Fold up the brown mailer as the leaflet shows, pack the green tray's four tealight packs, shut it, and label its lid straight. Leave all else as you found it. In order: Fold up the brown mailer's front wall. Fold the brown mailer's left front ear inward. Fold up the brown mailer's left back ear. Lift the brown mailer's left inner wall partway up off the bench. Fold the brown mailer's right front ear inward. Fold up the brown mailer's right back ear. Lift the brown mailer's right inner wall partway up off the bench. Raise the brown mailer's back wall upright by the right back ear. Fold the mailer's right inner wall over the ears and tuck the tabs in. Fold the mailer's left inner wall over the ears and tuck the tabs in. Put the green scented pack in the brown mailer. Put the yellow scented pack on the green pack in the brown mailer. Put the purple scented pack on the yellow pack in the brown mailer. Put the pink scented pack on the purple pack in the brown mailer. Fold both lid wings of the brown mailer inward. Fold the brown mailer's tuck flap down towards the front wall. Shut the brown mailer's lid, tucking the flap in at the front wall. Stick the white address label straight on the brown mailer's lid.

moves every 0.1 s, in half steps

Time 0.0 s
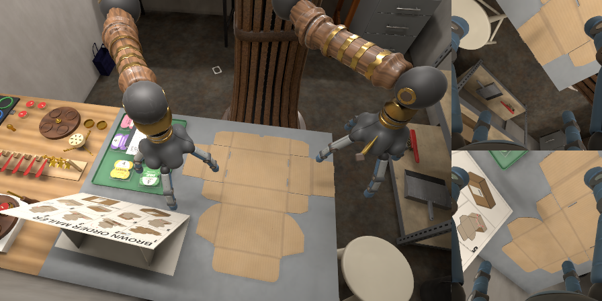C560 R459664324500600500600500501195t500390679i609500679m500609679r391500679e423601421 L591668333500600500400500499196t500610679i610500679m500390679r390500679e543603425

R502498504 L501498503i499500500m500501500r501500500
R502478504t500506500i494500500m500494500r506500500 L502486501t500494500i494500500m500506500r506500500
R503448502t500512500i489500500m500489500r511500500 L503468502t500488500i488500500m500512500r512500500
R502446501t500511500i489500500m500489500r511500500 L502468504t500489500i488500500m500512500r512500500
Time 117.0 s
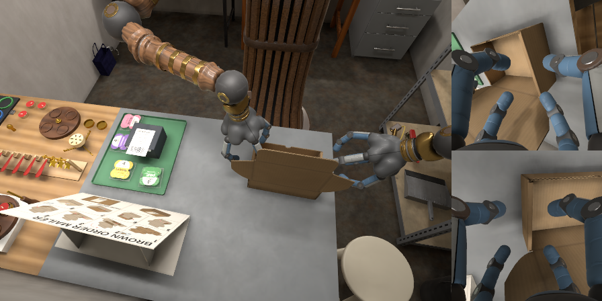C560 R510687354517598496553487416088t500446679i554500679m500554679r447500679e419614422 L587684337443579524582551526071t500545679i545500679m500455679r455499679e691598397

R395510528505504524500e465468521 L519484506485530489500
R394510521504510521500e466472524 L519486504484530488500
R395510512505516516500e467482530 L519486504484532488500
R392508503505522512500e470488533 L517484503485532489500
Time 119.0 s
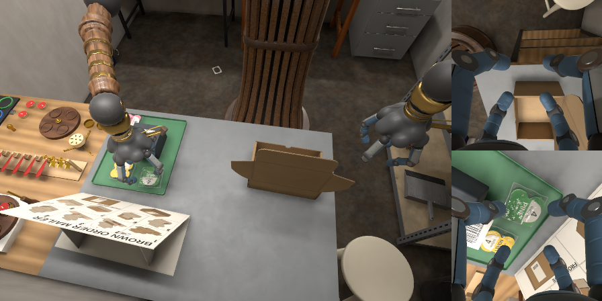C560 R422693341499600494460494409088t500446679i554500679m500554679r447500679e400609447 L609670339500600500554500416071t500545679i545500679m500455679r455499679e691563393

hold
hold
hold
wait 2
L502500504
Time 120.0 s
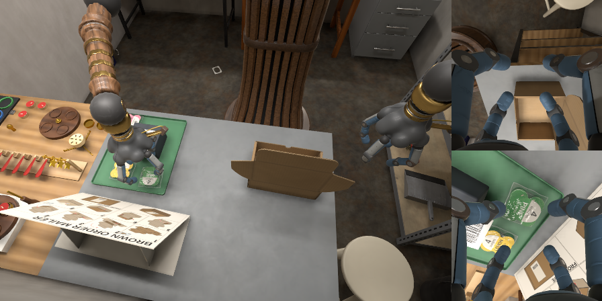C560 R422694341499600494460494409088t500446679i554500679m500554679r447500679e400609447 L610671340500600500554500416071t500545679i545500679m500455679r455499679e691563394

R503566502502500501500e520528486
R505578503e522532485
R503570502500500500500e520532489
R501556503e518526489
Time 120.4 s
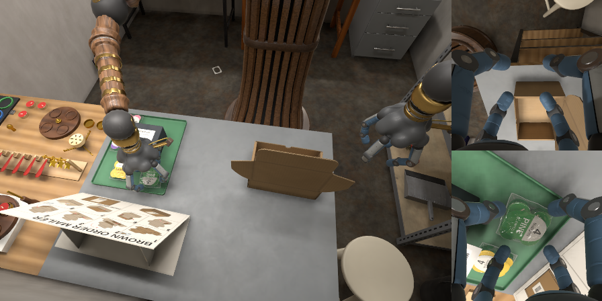C560 R422710341499600495460495409088t500446679i554500679m500554679r447500679e403616445 L610671340500600500554500416071t500545679i545500679m500455679r455499679e691563394

R501538503
R501518503
R501504503
hold
hold
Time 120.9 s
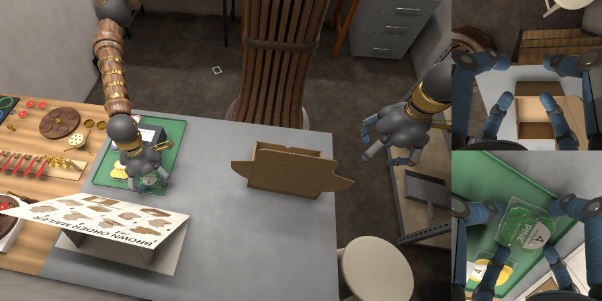C560 R422714341499600495460494409086t500447679i554500679m500553679r447500679e405618445 L610671340500600500554500416071t500545679i545500679m500455679r455499679e691563394

Rt500505500i494500500m500495500r505500500
Rt500511500i489500500m500490500r511500500
Rt500512500i488500500m500489500r511500500
Rt500500499i498500500m500499500r501500500
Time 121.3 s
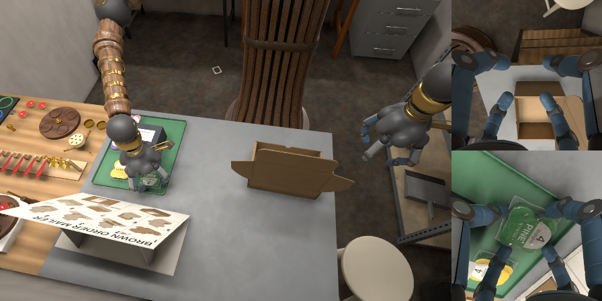C560 R422714341499600495460495409078t500452680i549500680m500549680r450501680e405618445 L610671340500600500554500416071t500545679i545500679m500455679r455499679e691563394

Rt500503498i493500497m500494497r506499497
Rt500506496i488500495m500488495r512499495
R501482503t500509497i486500495m500487495r514500495
R501444503
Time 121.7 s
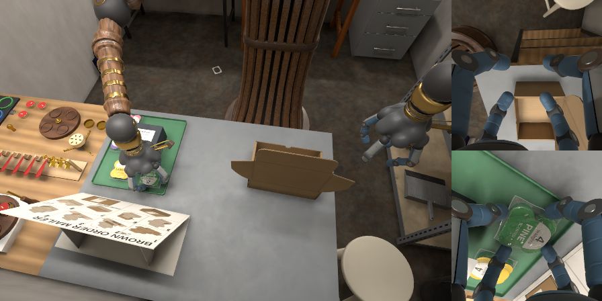C560 R422711341499600495460495409077t500451678i549500679m499547678r451500678e404618445 L610671340500600500554500416071t500545679i545500679m500455679r455499679e691563394

R501414503m501489497r512501497
R501406503i487499496e484458496
R515418506500492500500e487458490
R541436512503482499500e493466489
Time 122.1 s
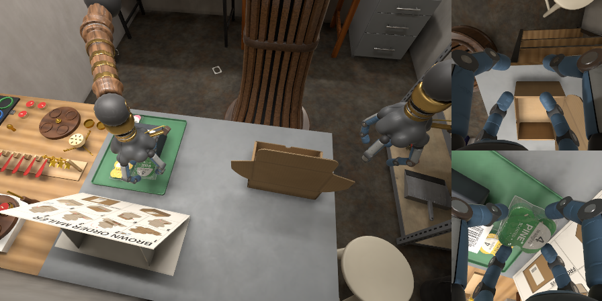C560 R425693342499600494464494407077t500451678i549500679m500548678r451500678e400610447 L610671340500600500554500416071t500545679i545500679m500455679r455499679e691563394

R564460518503474499500e500484488
R578482524503468499500e505496487 L502498501
R584494527502464501500e508498482
R586498526502462501500e510498478
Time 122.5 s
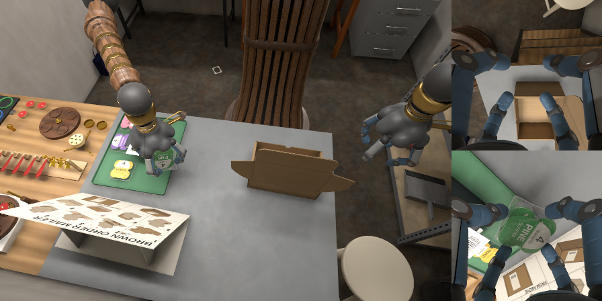C560 R442689347499600495488495401076t500451678i549500679m500548678r451500678e399607445 L610671340500600500554500416071t500545679i545500679m500455679r455499679e691563394

R586500526503464499500e515500474
R585500525503464499500e516500472
R585500525503464499500e518500469
R586498526503464499500
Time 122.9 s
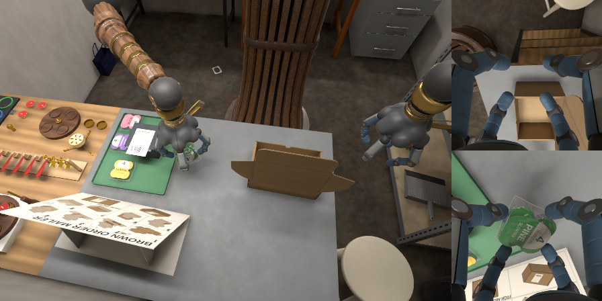C560 R461690352500600497516497401076t500451678i549500679m500548678r451500678e402606441 L610671340500600500554500416071t500545679i545500679m500455679r455499679e691563394

R586498526503464499500
R589498525502464501500
R596498522502464501500e533498450
R601498516503468499500i487498496r512502496e541494440
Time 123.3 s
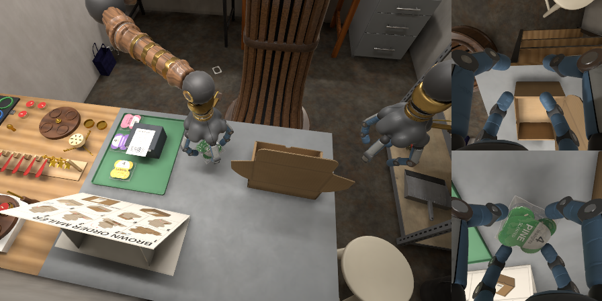C560 R481690357500600498543499410076t500451678i549500679m500548678r451500678e407607433 L610671340500600500554500416071t500545679i545500679m500455679r455499679e691563394

R603498508503474499500
R606500500503480499500
R606500491501486498500
R604498483e572506433
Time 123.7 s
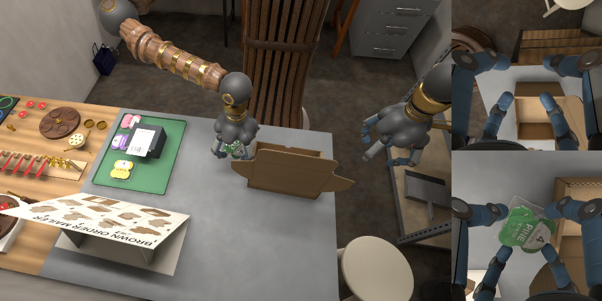C560 R505690356500600500554500416077t500451678i549499679m500548678r452501678e419608419 L610671339500600500554500416071t500545679i545500679m500455679r455499679e691563394

R602498477e577502433
R602498475r511500497e581506438
R602500475e582510445
R601500472496500495500e579510453
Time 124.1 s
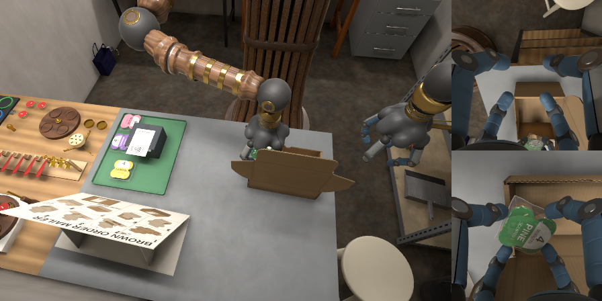C560 R528690349500600500554500416076t500451678i549499679m500547678r452501678e437609405 L610671339500600500554500416071t500545679i545500679m500455679r455499679e691563394

R599504471494498494500e578510459
R599504471494500494500e581510463
R576502479494500494500e563508474
R534500492
